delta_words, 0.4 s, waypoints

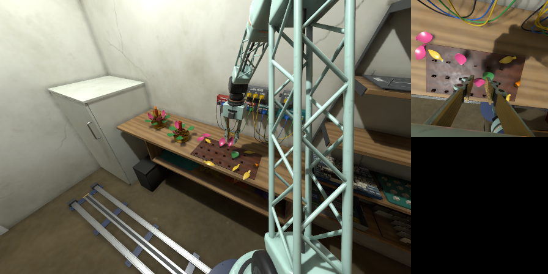R 168 544 707, 0 100 -6, 88 -3 -48, 36. Base. Head -20 37. Camera 682, 0 60 80, 100 0 0

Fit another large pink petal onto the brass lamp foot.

R left 136 up 17 away 102 tipaway 2 close 3 B500500500
